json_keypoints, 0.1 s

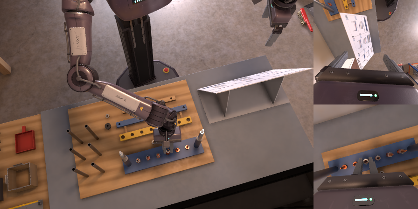R 606 -159 95, 39 -16 -91, -38 -92 0, 18. L 464 299 475, 0 0 -100, -86 50 0, 110. Base. Camera 831 -284 1216, -36 15 -92, 45 89 -3
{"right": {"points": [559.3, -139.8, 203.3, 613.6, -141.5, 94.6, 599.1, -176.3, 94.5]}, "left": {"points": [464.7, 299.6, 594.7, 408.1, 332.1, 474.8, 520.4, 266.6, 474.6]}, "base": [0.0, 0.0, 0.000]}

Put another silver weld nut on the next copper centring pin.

{"right": {"points": [558.5, -139.5, 202.8, 609.3, -149.8, 94.1, 601.3, -168.5, 94.0]}, "left": {"points": [464.7, 299.5, 594.6, 408.1, 332.1, 474.8, 520.4, 266.6, 474.4]}, "base": [-0.1, 0.0, 0.000]}
